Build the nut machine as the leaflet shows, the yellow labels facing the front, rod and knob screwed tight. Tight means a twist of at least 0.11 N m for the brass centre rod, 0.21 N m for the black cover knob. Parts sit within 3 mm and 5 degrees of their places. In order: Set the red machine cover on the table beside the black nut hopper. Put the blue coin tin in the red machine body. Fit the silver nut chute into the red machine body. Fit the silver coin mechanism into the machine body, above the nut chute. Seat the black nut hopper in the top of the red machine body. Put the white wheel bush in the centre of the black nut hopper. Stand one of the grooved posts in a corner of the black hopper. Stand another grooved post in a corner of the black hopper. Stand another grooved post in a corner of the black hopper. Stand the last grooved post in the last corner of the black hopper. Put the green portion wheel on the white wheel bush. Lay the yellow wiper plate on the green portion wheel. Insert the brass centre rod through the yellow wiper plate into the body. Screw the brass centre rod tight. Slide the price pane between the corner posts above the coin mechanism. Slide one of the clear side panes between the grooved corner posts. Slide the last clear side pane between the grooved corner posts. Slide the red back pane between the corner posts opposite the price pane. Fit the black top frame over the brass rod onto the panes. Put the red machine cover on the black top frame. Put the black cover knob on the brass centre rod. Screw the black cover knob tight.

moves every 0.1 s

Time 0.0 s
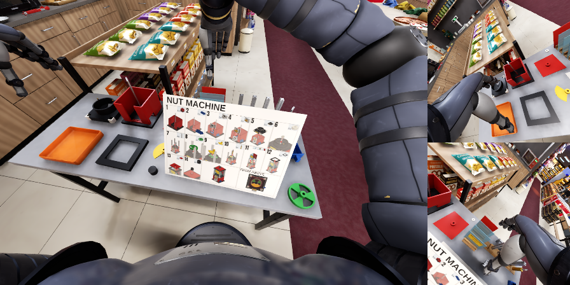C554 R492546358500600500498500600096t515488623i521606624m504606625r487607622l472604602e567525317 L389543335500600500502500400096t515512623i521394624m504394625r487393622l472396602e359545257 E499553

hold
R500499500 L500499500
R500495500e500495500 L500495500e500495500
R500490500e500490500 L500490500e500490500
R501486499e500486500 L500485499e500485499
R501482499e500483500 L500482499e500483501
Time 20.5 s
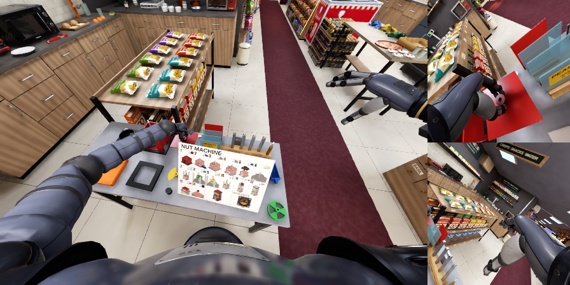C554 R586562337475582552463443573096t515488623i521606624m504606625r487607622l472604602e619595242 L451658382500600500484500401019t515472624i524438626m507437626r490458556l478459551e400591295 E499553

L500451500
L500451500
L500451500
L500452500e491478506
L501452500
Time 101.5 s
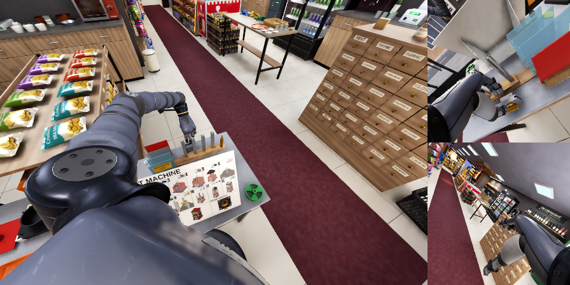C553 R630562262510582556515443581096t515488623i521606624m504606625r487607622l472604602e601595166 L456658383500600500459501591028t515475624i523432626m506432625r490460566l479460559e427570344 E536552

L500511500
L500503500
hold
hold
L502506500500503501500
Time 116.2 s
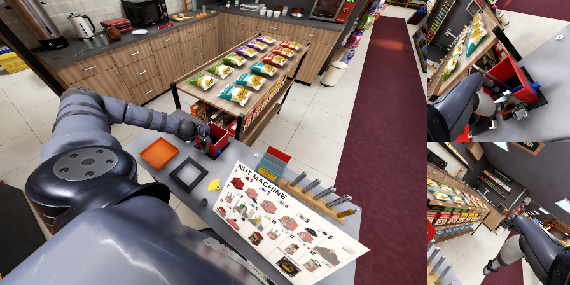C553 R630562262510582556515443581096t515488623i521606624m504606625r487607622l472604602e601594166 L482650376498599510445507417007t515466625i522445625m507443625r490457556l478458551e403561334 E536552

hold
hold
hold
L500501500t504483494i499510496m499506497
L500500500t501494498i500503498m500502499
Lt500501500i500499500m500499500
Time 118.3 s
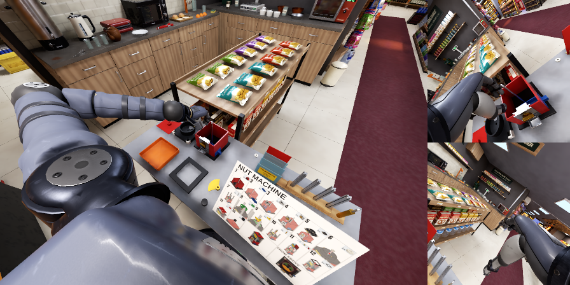C552 R630562262510582556515443581096t515488623i521606624m504606625r487607622l472604602e601594166 L481618375509598520437521426020t515471625i524436625m506435625r490459565l479461559e390551324 E536552

L496444494508512490500
L496444494508513489500e476491467
L496444494508513489500e479494467
L496446494507512489500
L496450495505511489500
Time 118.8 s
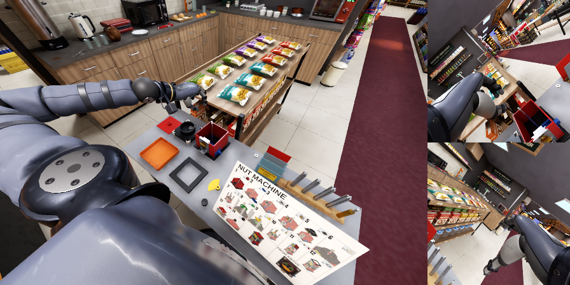C552 R630562262510582556515443581096t515488623i521606624m504606625r487607622l472604602e601594166 L480587372534590529428544446020t515471625i524436625m506435625r490460566l478461560e379546306 E536552

L496455496504510491500
L497457497504509492500
L498459496503508492500e495506489
L499465496502506494500
L499473497501503497500
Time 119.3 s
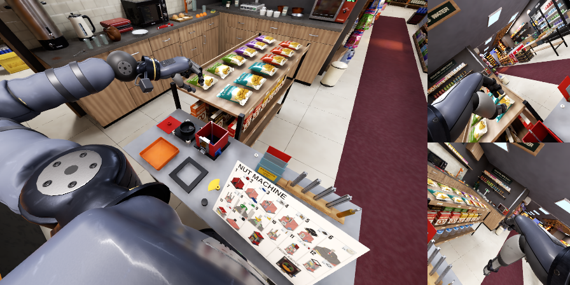C552 R630562262510582556515443581096t515488623i521606624m504606625r487607622l472604602e601594166 L479565370549582529428557459020t515471625i524436625m506435625r490460566l478461560e375545299 E536552

L500484498500501498500
L501493499500501499500
hold
L500501500
hold
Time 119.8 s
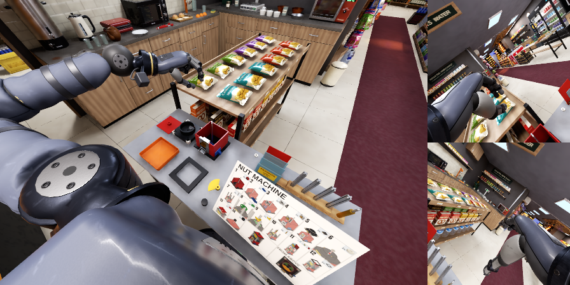C553 R630562262510582556515443581096t515488623i521606624m504606625r487607622l472604602e601594166 L479562369550582528428557460020t515471625i524436625m506435625r490460566l478461560e375545299 E536552

hold
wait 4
Rt500499500i500502500
Rt500493497i500508496m500504498r500502499
Rt498485492i500516491m500512493r500509495l500505497
Rt500480488i500518488m500518489r500513492l499509494
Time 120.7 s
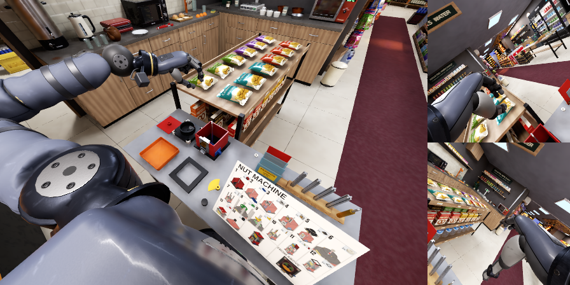C552 R630562262510582556515443581096t514477618i521615620m504614621r487612619l472607601e601594166 L479562369550582528428557460020t515471625i524436625m506435625r490460566l478461560e375545299 E536552

Rt499484488i500518486m500518487r500520486l498516486
Rt500490491i500511490m500511490r500514489l498516485
Rt501496494i500506493m500507493r500509492
Rt501498497m500503497r500504496
Rl499503497
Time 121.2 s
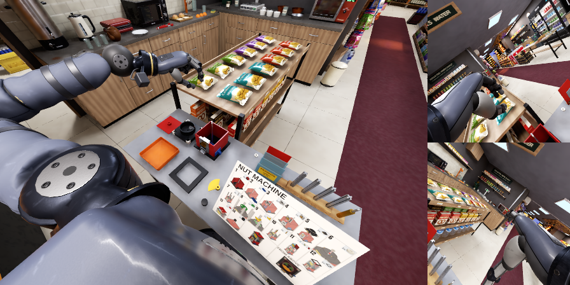C552 R630562262510582556515443581096t515464606i521629607m504630608r487630605l470624585e601594166 L479562369550582528428557460020t515471625i524436625m506435625r490460566l478461560e375545299 E536552

R500496500
R500489500
R500482500
R500477500
R500478500
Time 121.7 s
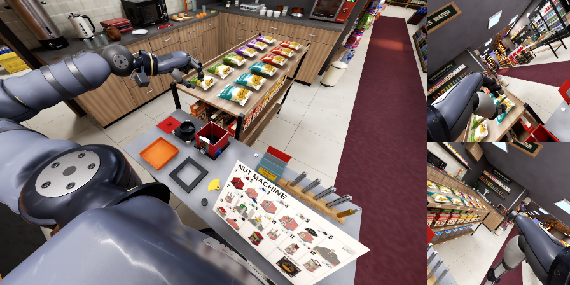C552 R630553262510582556515443581096t515464606i521629607m504630608r487631604l469624585e605589166 L479562369550582528428557460020t515471625i524436625m506435625r490460566l478461560e375545299 E536552

R500482500
R500488500
hold
hold
R500500500
hold
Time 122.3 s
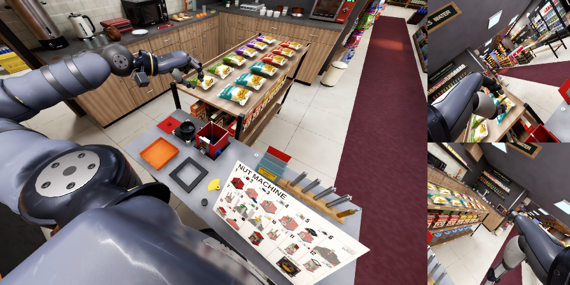C552 R630549262510582556515443581096t515464606i521629607m504630608r487631604l469624585e608584166 L479562369550582528428557460020t515471625i524436625m506435625r490460566l478461560e375545299 E536552

B500500502
B500500508
B500500516
B500500524
B500500531
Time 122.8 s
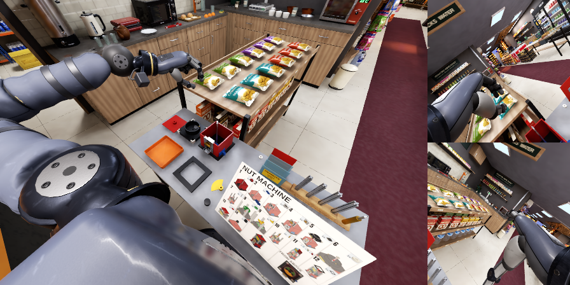C552 R630549262510582557515443580096t515464606i521629607m504630608r487631604l469624585e607584164 L479562369550582528428557460020t515471625i524436625m506435625r490460566l478461560e376545300 E536552

R499500501 L499501500 B500500538
B500500545
L499500500 B500500552
B500500558
B500500564
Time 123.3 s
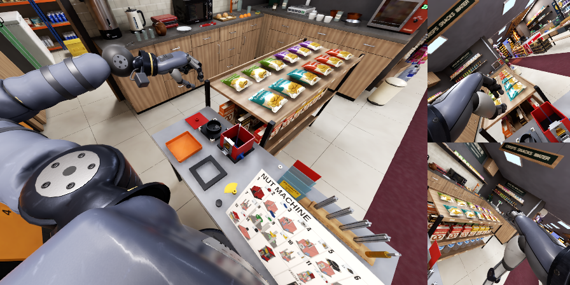C552 R630549262510582556515443581096t515464606i521629607m504630608r487631604l469624585e606584163 L479562369550582528428557460020t515471625i524436625m506435625r490460566l478461560e377545301 E536552

L499500500 B500500568
R499500501 L499500500500499500500 B500500572
B500500576
B500500579
R500499500 B500500581
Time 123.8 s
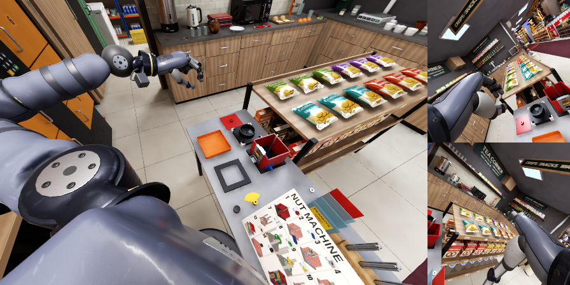C552 R630549262510582556515443581096t515464606i521629607m504630608r487631604l469624585e606584162 L479562369550582529429557459020t515471625i524436625m506435625r490460566l478461560e377545302 E536552

B500500582
B500500582
B500500582
B500500581
B500500579
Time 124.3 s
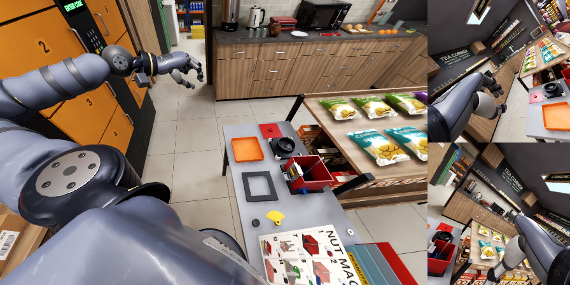C553 R630549262510582556515443581096t515464606i521629607m504630608r487631604l469624585e606583162 L479562369550582528429557459020t515471625i524436625m506435625r490460566l478461560e377545302 E536552

B500500576
B500500573
B500500569
R500500499 B500500563
B500500558
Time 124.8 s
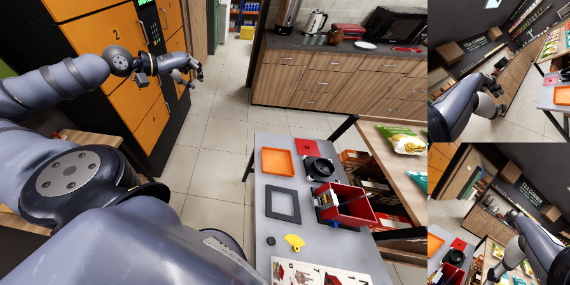C553 R630549262510582556515443581096t515464606i521629607m504630608r487631604l469624585e607583163 L479562369550582528429557459020t515471625i524436625m506435625r490460566l478461560e377545301 E536552

B500500552
B500500546
R500500499 B500500539
B500500531
L501500500 B500500523
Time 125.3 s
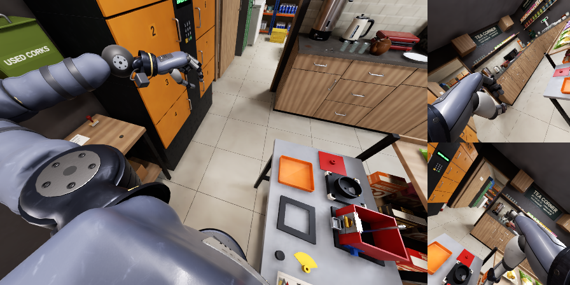C553 R630549262510582556515443581096t515464606i521629607m504630608r487631604l469624585e608584165 L479562369550582529429557459020t515471625i524436625m506435625r490460566l478461560e376545299 E536552

R501500499 B500500516
L502499500500501500500 B500500508
R501500499
hold
hold
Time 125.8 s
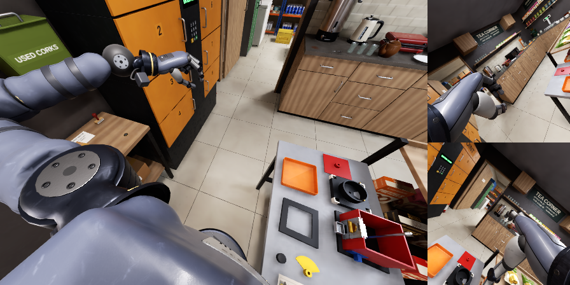C552 R630549262510582556515443581096t515464606i521629607m504630608r487631604l469624585e608584166 L479562369550582528428557460020t515471625i524436625m506435625r490460566l478461560e375545299 E536552

hold
hold
R500502500 L500502500
R500509500e500509500 L500509500e500509500
R500517500e501517500 L500517500e500518500
R500523500e500523500 L500522500e500523500
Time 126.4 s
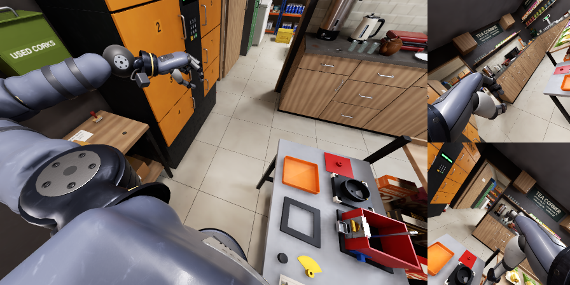C552 R630549262510582556515443581096t515464606i521629607m504630608r487631604l469624585e608583166 L479563369550582528428557460020t515471625i524436625m506435625r490460566l478461560e375544299 E536552

R500526500e498525500 L500526500e500522499
R500526500e498525500 L500526500e500521499
R500523500e499524501 L500524500e500522500
R500520500e500520501 L500520500e500521500
R500518500e500518500 L500518500e500519500
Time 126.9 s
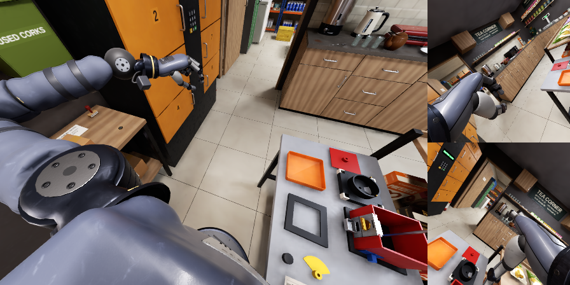C552 R630551262510582556515443581096t515464606i521629607m504630608r487631604l469624585e607585166 L479564369550582528429557460020t515471625i524436625m506435625r490460566l478461560e375544299 E536552

R500516500e501516499 L500516500e500518500
R500510500e504511499 L500510500e500518501
hold
hold
hold
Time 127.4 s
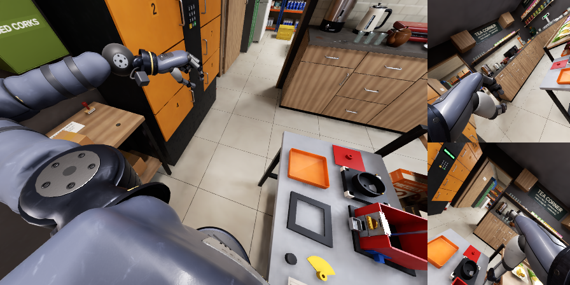C553 R630549262510582556515443581096t515464606i521629607m504630608r487631604l469624585e608583166 L479562369550582528429557460020t515471625i524436625m506435625r490460566l478461560e375545299 E536552

hold
hold
R500501500 E494500
E474500
E443500
E409500
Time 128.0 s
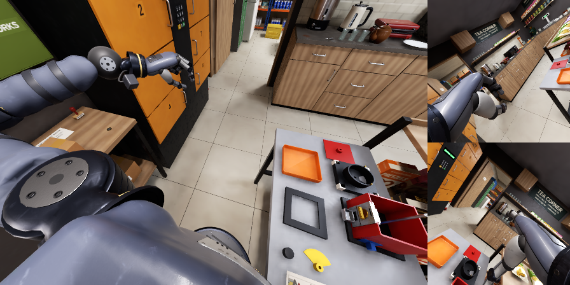C552 R626549275505582557507443582096t515464606i521629607m504630608r487631604l469624585e614584177 L466562367547582533433557453020t515471625i524436625m506435625r490460566l478461560e369545287 E530552

E381500
E363500
E358500
E366500
E387500
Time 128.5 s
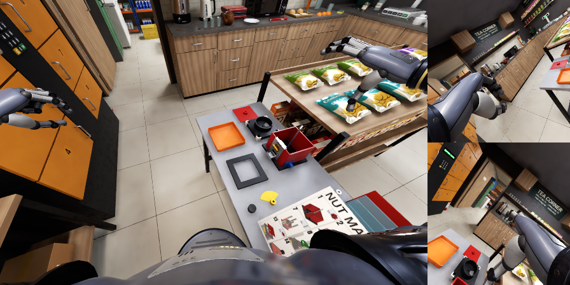C552 R576549344470582549458443570096t515464606i521629607m504630608r487631604l469624585e624584258 L392562324519582554473557423020t515471625i524436625m506435625r490460566l478461560e361545202 E494552

E418500
E453500
hold
hold
hold
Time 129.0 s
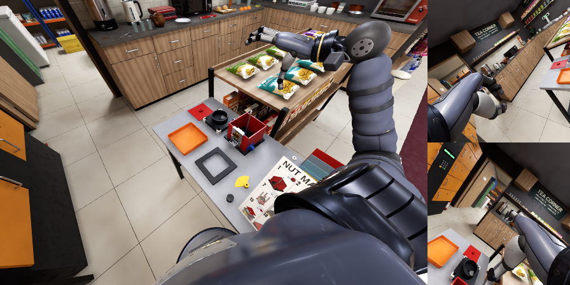C552 R532549365455582535436443551096t515464606i521629607m504630608r487631604l469624585e607584301 L366562282498582557502557418020t515471625i524436625m506435625r490460566l478461560e380545157 E474552

hold
hold
hold
R498505508500502499500t500505505i500495505m500494505r500494505l502494506
R495510518499505499500t500512510i500488510m500488510r500488510l502490511
R492515529497511497500m500488509r500488510l502495506
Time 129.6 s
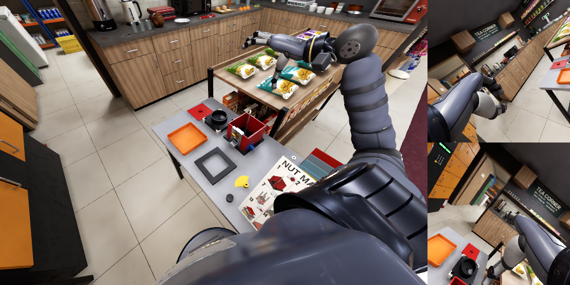C552 R530552371458583536438444555096t515471613i521622614m504622615r487623612l471616593e607582302 L366562282498582557502557418020t515471625i524436625m506435625r490460566l478461560e380545157 E473552

R490518535496516496500t500509506i500495504m500495504r500495504l500496503
R491515531496517496500t500504503i500498502m500499501r500496502
R493512523497515497500t500501500i500497501m500499500r500498501l500499501e508462507
R494510520497513498500t500494496i500497502m500498502e505464508
R495511520497513498500t500499499m500498502e494482515
